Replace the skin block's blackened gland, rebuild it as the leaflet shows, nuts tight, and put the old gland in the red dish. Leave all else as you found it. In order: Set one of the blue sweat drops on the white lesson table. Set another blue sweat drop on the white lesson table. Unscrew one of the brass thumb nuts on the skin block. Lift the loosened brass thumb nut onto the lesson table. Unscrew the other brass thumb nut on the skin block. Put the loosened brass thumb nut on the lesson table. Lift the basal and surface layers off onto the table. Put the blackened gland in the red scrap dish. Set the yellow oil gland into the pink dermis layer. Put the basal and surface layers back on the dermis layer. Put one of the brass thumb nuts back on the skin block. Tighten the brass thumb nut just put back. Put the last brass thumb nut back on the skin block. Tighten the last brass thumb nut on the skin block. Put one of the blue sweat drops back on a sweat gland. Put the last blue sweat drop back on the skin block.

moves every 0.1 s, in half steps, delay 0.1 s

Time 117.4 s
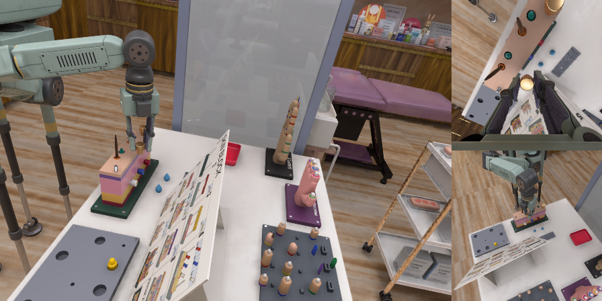C533 R462612422500600500597500525025e377572408

R527516547500610500500e532506504
R526516548500610500500e532508504
R523516548499612498500e531506505
R523518548499612498500e532512504
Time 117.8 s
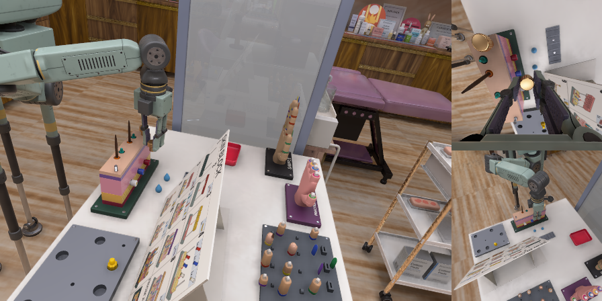C533 R468615432500600500585500447025e384573409

R522518546502612499500e531508505
R522520546502612499500e531510505
R520520547500612500500e534512505
R518522549500610500500e533508508
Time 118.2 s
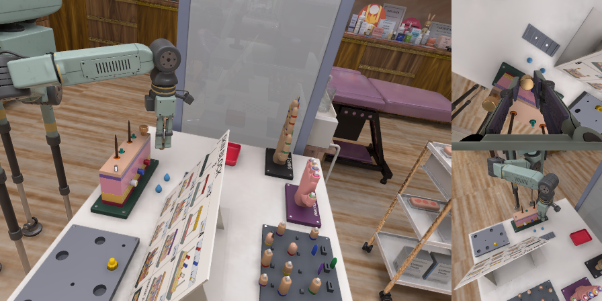C533 R473619442500600500520500402025e391575410

R518524549500612500500e532508509
R518526549502610499500e532508509
R517530550502610499500e535518507
R515534551500610500500e535512511
